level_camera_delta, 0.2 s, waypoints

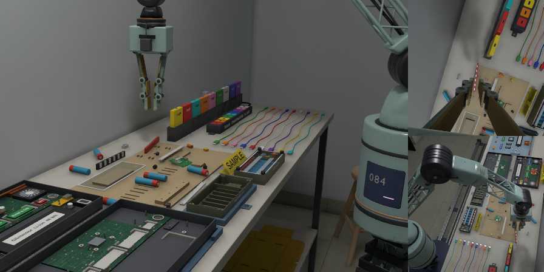R -160 326 1502, 0 100 0, 98 0 -22, 16. Base. Camera 1299, 1 28 96, 100 -2 0

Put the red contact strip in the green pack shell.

R500540500500499500500 B501500500
